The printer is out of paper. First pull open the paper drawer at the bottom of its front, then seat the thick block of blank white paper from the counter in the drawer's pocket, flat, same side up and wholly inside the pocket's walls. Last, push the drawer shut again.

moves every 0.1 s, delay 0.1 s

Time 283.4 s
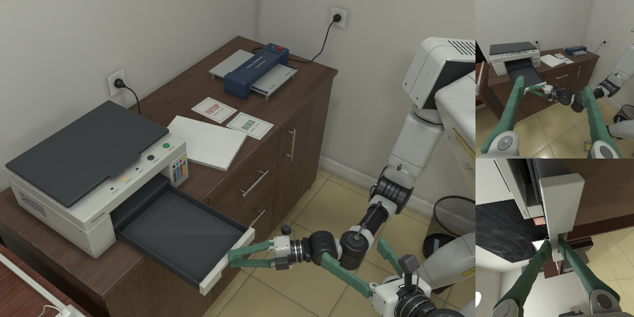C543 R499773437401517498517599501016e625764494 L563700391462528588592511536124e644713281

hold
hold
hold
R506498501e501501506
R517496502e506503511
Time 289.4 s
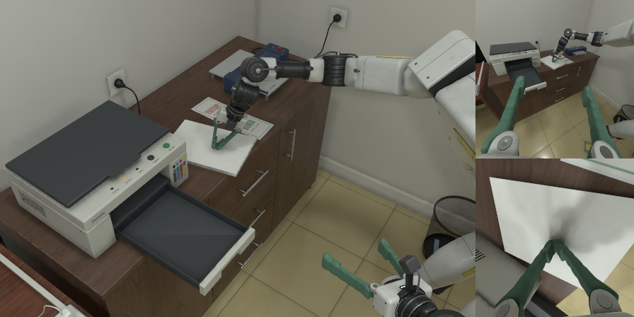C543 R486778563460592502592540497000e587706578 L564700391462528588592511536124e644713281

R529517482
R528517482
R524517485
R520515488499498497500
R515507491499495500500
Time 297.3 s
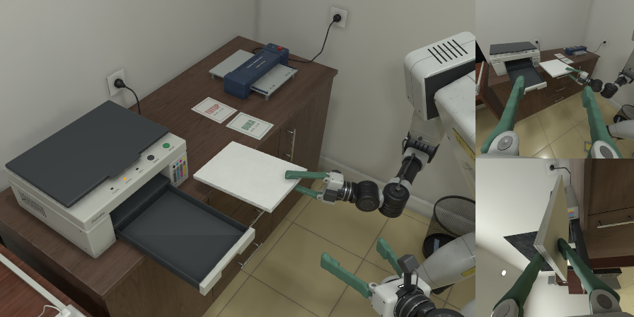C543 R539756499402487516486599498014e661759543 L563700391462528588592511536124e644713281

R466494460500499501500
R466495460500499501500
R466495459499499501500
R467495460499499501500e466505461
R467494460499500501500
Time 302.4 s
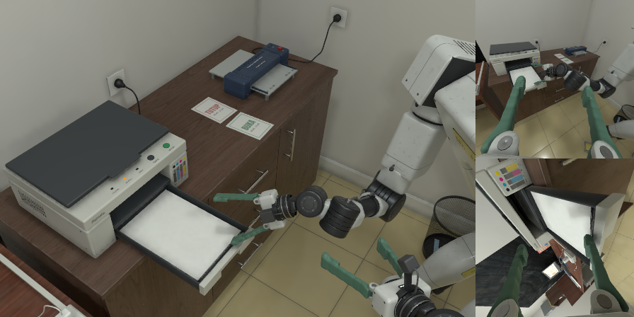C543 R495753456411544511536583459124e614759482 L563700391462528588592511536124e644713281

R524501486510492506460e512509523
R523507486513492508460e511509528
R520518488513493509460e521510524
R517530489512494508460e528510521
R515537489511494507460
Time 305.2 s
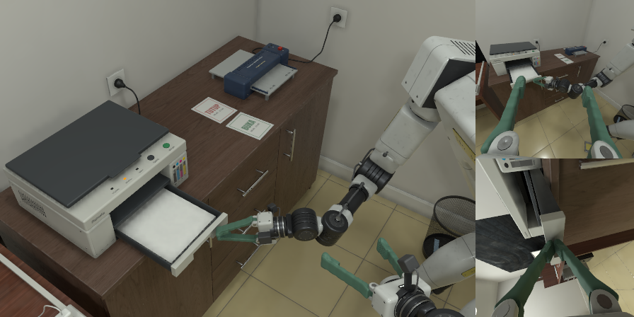C543 R487775463402520502520598499000e615763514 L563700391462528588592511536124e644713281

R456499531
R455499532
R455500532
R456500532
R457500530
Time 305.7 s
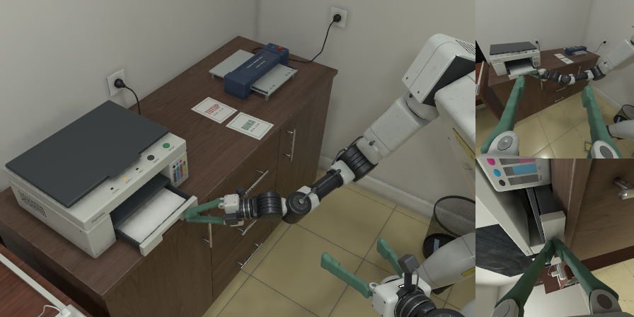C543 R462775480402520502520598499000e602757522 L563700391462528588592511536124e644713281

R462500527
R469500522
R479500515
R487500510
R494500505
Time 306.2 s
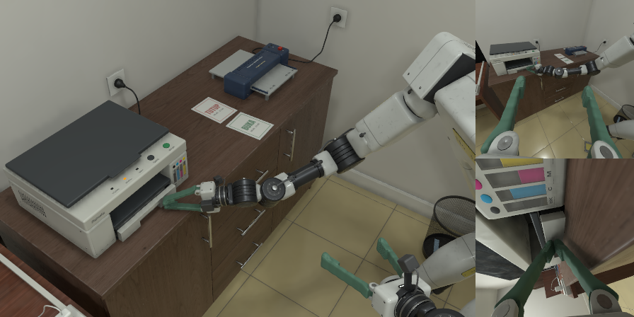C543 R446775492402520502520598499000e591750524 L563700391462528588592511536124e644713281

hold
hold
R505497496501500500510
R513493491501500499524
R523488487500500498500
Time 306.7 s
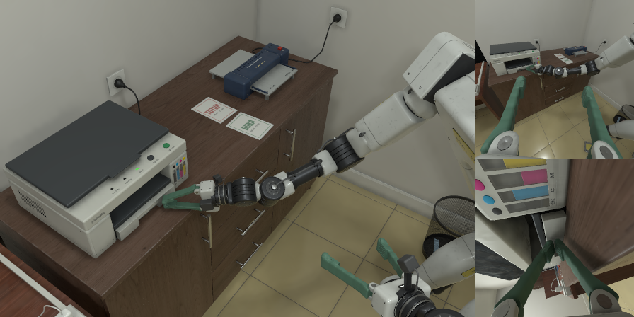C543 R447774492402521502521598500006e590750524 L563700391462528588592511536124e644713281

R529483486500500498540
R533478486500500496531
R535475489500500495540
R535474490500500494540
R535474490500500494540
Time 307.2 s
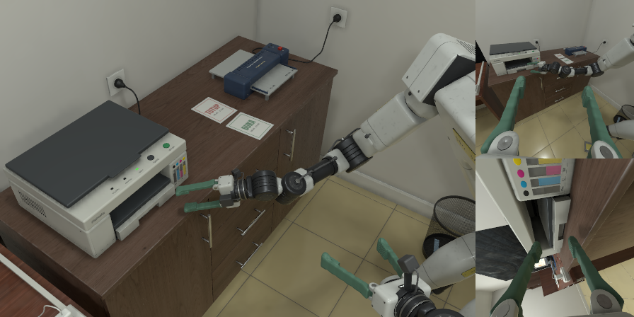C543 R464763485404528502528596500067e599754529 L563700391462528588592511536124e644713281

R533475490500500494538
R530479492500500495535
R522484494500501496500
R515489496500501497500
R507494497
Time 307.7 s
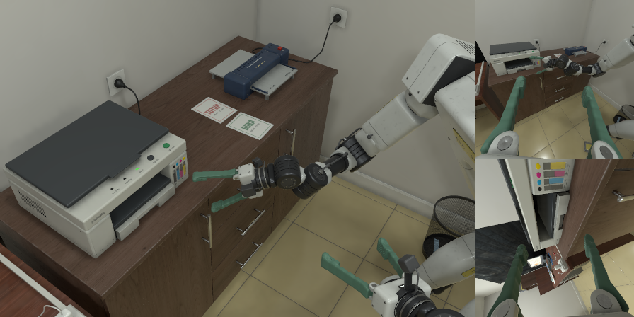C543 R479751481407537502537593499124e601755531 L563700391462528588592511536124e644713281

hold
R500500500500500500500
hold
hold
hold
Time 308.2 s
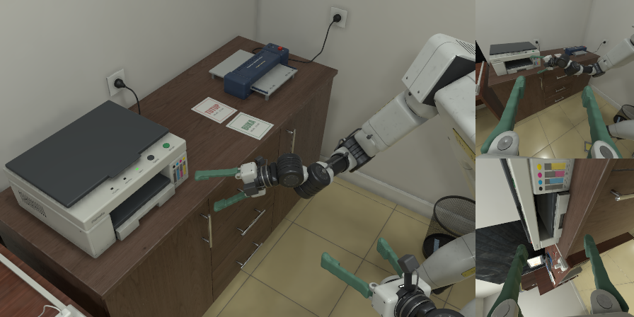C543 R480750480407537502537593499124e601755531 L563700391462528588592511536124e644713281

hold
hold
hold
hold
hold
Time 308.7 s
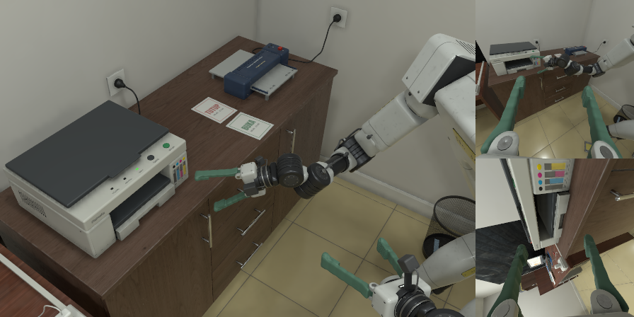C543 R480750480407537502537593499124e601755531 L563700391462528588592511536124e644713281

hold
hold
hold
hold
hold
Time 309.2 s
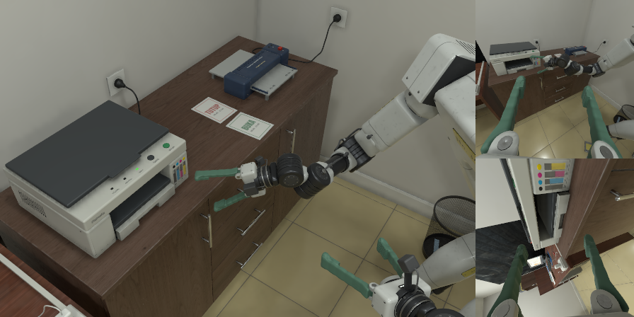C543 R480750480407537502537593499124e601755531 L563700391462528588592511536124e644713281

done
